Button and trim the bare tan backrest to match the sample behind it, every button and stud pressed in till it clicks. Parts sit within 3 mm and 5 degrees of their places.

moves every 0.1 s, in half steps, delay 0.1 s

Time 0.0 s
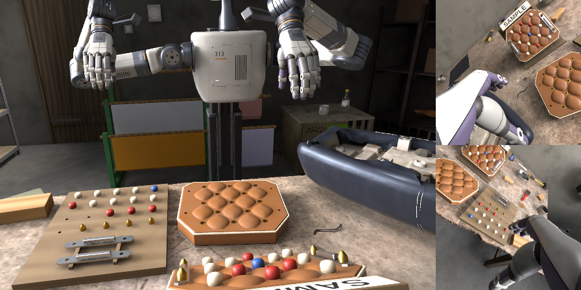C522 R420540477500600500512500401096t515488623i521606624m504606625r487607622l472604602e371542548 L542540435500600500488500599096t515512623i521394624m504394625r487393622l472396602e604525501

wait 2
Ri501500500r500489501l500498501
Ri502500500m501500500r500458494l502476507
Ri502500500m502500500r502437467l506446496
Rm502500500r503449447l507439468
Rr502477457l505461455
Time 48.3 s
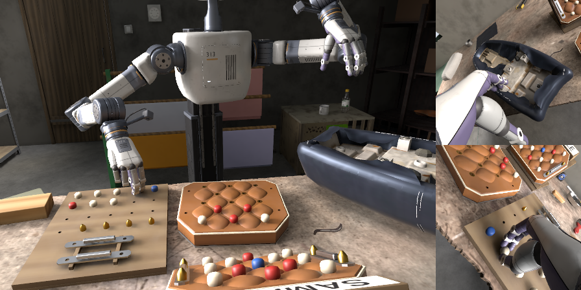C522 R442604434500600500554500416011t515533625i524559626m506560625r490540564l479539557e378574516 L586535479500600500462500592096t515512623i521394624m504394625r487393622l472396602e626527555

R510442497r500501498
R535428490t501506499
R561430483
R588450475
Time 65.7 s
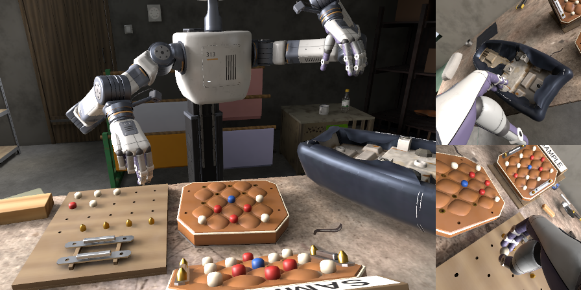C522 R455587416500600500554500416011t515532624i524559626m506559626r490541561l479540555e393570493 L586535479500600500462500592096t515512623i521394624m504394625r487393622l472396602e626527555

R613508482
R609516482
R597522485
R575522488
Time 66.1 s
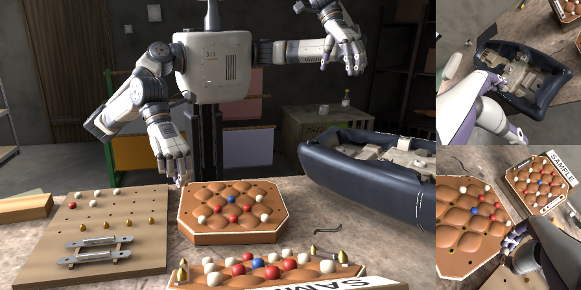C522 R478588412500600500554500416011t515532624i524559626m506559626r490541561l479540555e410574483 L586535479500600500462500592096t515512623i521394624m504394625r487393622l472396602e626527555

R546516493
R522508497
hold
hold
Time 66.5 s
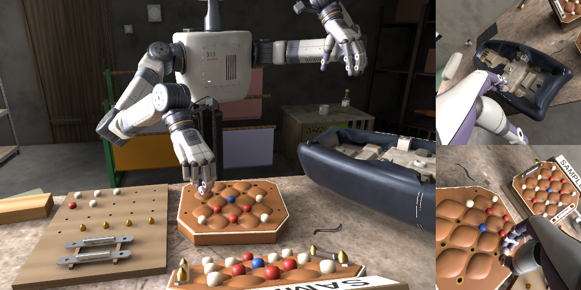C522 R489591410500600500554500416011t515532624i524559626m506559626r490541561l479540555e419576480 L586535479500600500462500592096t515512623i521394624m504394625r487393622l472396602e626527555

hold
R500510502
R500522502
R500526502
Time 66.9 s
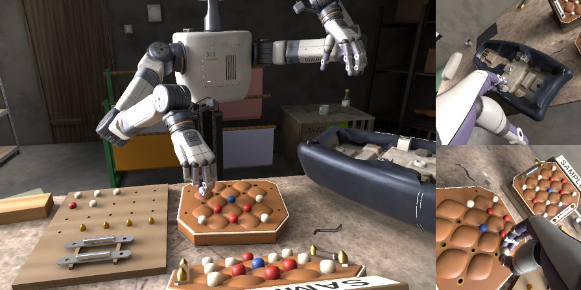C522 R489593410500600500554500416011t515532624i524559626m506559626r490541561l479540555e419576480 L586535479500600500462500592096t515512623i521394624m504394625r487393622l472396602e626527555

R500522500
R500518500
R500516500
R500514500
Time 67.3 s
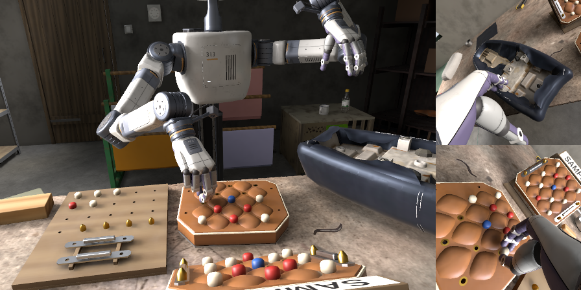C522 R489597410500600500554500416011t515532624i524559626m506559626r490541561l479540555e418578482 L586535479500600500462500592096t515512623i521394624m504394625r487393622l472396602e626527555

R500512502
hold
R500502500
Ri499497499m500496498r500501499l500500499
